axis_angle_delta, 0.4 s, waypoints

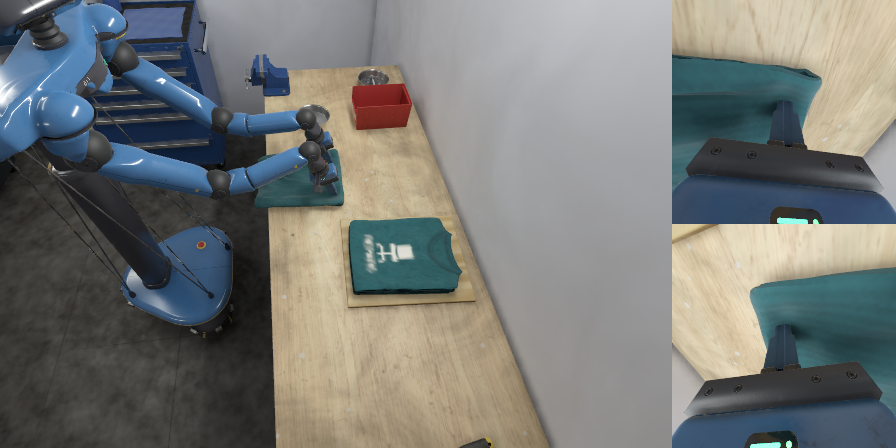R 749 -99 903, 39 -1 -92, -92 2 -39, 0. L 754 70 903, 39 -1 -92, 92 -2 39, 0. Base. Camera 597 -1021 1991, 10 57 -81, 99 -14 3

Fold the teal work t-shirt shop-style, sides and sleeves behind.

right position: 1.0 -0.1 -0.3; rotation: -0.08 -1.00 0.01 1.4
left position: 1.1 0.0 -0.3; rotation: -0.07 -1.00 0.00 1.4
base: 0.1 0.0 0.0
